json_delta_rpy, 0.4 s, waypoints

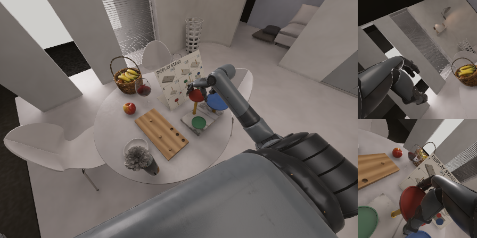R 549 -343 938, 6 -2 -100, 87 50 4, 96, tips 17 -16 121, 29 105 124, 6 106 125, -17 98 121. L 614 362 1238, 61 -9 -79, -77 19 -61, 60, tips 17 -9 124, 27 -85 125, 6 -85 125, -16 -85 121. Base. Head -24 55. Camera 115 -29 1449, 52 -23 -82, -41 -91 0

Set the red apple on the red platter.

{"right": {"position": {"x": 0.2, "y": 0.1, "z": 17.9}, "thumb": {"thumb_x": -0.2, "thumb_y": -7.8, "thumb_z": -4.0}, "index": {"index_x": 1.2, "index_y": 12.8, "index_z": -6.5}, "middle": {"middle_x": 0.0, "middle_y": 10.0, "middle_z": -5.0}, "ring": {"ring_x": -2.2, "ring_y": 17.8, "ring_z": -4.9}}, "left": {"position": {"x": 0.1, "y": -0.1, "z": 0.2}, "grip": 0.63, "thumb": {"thumb_x": 0.1, "thumb_y": 0.0, "thumb_z": 0.0}, "index": {"index_x": -0.1, "index_y": -0.2, "index_z": 0.0}, "middle": {"middle_x": 0.0, "middle_y": -0.4, "middle_z": 0.0}, "ring": {"ring_x": -0.5, "ring_y": -0.5, "ring_z": 0.0}}}
